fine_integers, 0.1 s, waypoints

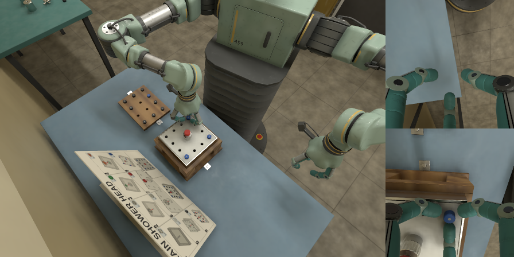R 386 -89 100, 0 0 -100, -74 67 0, 25, tips 0 -21 133, 18 10 133, -18 10 133. L 370 345 169, 0 0 -100, -100 -7 0, 39, tips 0 27 146, 24 -14 147, -24 -14 147. Base. Camera 744 160 818, -40 -26 -88, -52 85 -1
38640,-8861,9985,-12762,28705,29,2526,0,-2118,13275,1789,1024,13253,-1765,962,13259,37036,34491,16923,-23015,21378,-26,3944,0,2745,14623,2360,-1441,14652,-2423,-1416,14674,0,0,0

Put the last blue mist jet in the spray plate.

38640,-8861,11485,-12945,28619,39,2565,0,-2131,13289,1817,1060,13281,-1770,980,13283,37072,34452,16931,-23015,21377,-30,3906,0,2641,14619,2371,-1436,14659,-2426,-1468,14659,0,-9,-3
